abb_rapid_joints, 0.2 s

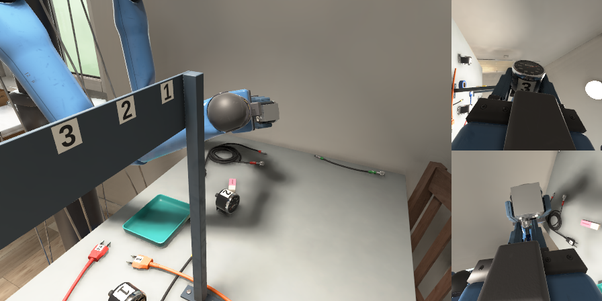R joints -9 19 98 70 -93 12, 516 66 277, -5 94 -33, 27 -31 -91, 22. L joints 5 -3 98 111 -54 -9, 554 84 273, 62 -71 34, -22 25 94, 56. Torso joints 710. Base. Camera 702 -648 558, -29 83 -48, 94 34 2
T_ROB_R: MoveAbsJ [-9.2,18.9,97.8,69.9,-93.5,12.2], vmax, fine, tool0;
T_ROB_R: g_MoveTo 21.5;
T_ROB_L: MoveAbsJ [4.6,-3.0,97.6,111.0,-54.4,-9.0], vmax, fine, tool0;
T_ROB_L: g_MoveTo 56.4;
Set_torso [709.9];
Set_base [0.0,0.0,0.0];

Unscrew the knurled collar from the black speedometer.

T_ROB_R: MoveAbsJ [-7.7,17.0,83.4,94.3,-87.0,13.1], vmax, fine, tool0;
T_ROB_L: MoveAbsJ [4.6,-3.0,97.6,111.1,-54.4,-9.0], vmax, fine, tool0;
T_ROB_L: g_MoveTo 46.6;
Set_base [0.0,-0.1,0.0];
